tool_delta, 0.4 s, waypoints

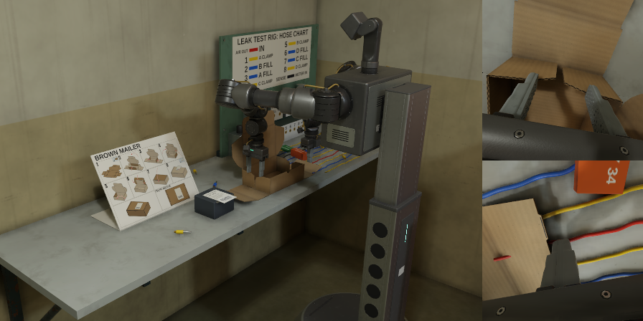R 350 892 2467, 0 100 0, 67 0 75, 0. L 67 834 2146, -1 100 1, -74 -2 67, 60. Base. Camera 1721, 0 34 94, 100 -1 0

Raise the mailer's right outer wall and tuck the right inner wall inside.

R499483503499500500501 L502502513502500499501 B500500500
